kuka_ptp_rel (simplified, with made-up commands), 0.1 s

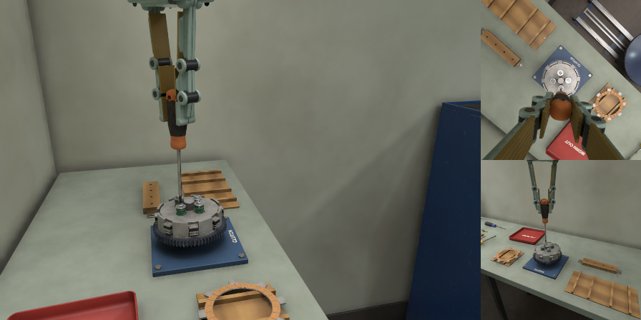R joints 0 32 99 0 49 106, 800 4 274, 0 0 -100, -96 27 0, 31. Torso joints 153. Base. Camera 429 524 395, 42 -85 -32, -90 -44 0

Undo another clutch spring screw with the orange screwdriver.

PTP_REL {A1 0.00, A2 0.12, A3 0.07, A4 0.00, A5 -0.19, A6 0.00}
GRIP(21.4)
